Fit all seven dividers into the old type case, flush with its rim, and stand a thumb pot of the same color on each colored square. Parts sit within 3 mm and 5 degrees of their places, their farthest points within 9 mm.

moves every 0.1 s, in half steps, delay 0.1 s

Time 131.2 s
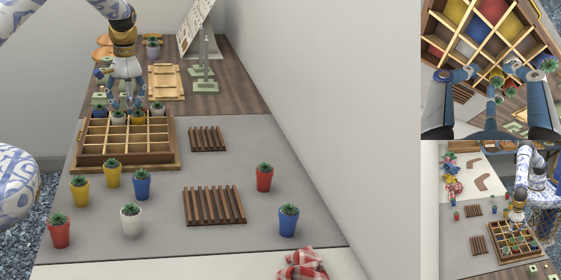C526 R447630568502600501468500595049t500467646i528516647m472516647e422531501

R584492407500512496500
R584498407500512496500
R585500409502512495500
R587500409502512495500
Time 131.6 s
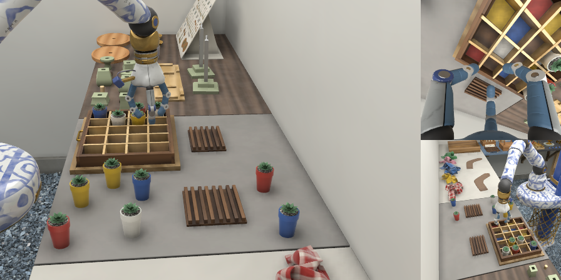C526 R466628549505600502476499597050t500467646i529516647m471517647e427526488

R585498409502514495500
R585498409502514495500
R585500409502514495500
R585500409502514495500
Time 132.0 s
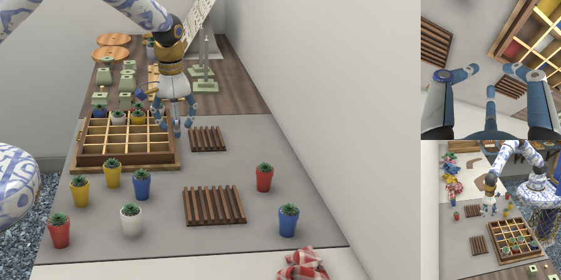C526 R485628530508600504486497599050t500467646i529516647m471517647e431525477

R585500409502514495500
R584500407502514495500
R585500409503516492500
R585500409503514492500
